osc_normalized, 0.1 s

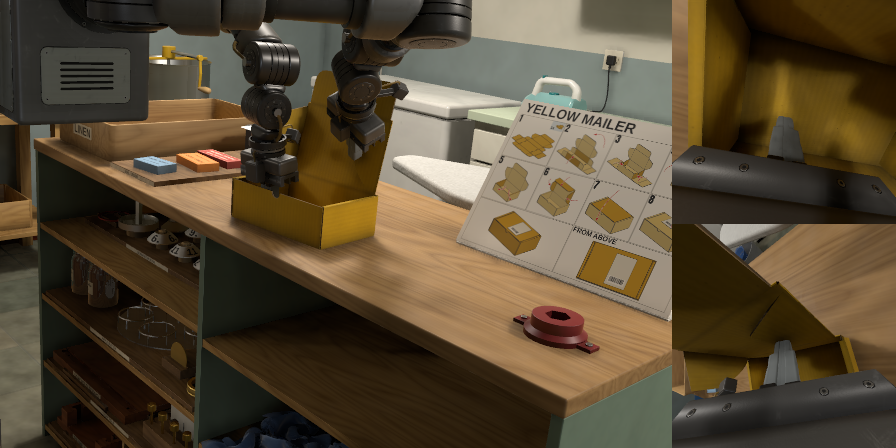R 598 -47 149, 45 49 -75, 16 -87 -47, 0. L 478 41 16, 14 3 -99, 18 -98 0, 0. Base. Camera -338 -1216 454, 59 76 -29, 80 -59 8

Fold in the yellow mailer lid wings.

[-0.118, -0.049, 0.036, -0.006, 0.003, 0.000, 1.00, 0.000, 0.000, 0.000, 0.000, 0.000, 0.000, 1.00, 0.000, 0.000, 0.000]
